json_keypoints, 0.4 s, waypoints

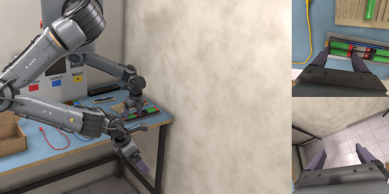R 218 -316 203, 53 11 -84, 16 -99 -3, 94. L 324 295 30, -6 16 -98, 94 35 0, 72. Base. Camera -37 -1276 969, 24 86 -45, 97 -24 6
{"right": {"points": [154.7, -330.1, 303.9, 208.5, -260.3, 204.5, 227.2, -372.7, 201.0]}, "left": {"points": [331.1, 275.5, 148.2, 367.0, 311.3, 30.1, 280.8, 279.2, 30.0]}, "base": [0.0, 0.0, 0.000]}

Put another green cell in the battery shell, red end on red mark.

{"right": {"points": [154.8, -330.0, 303.9, 208.6, -260.2, 204.5, 227.3, -372.6, 201.1]}, "left": {"points": [326.8, 282.7, 168.2, 370.6, 321.4, 51.6, 277.4, 280.0, 47.5]}}
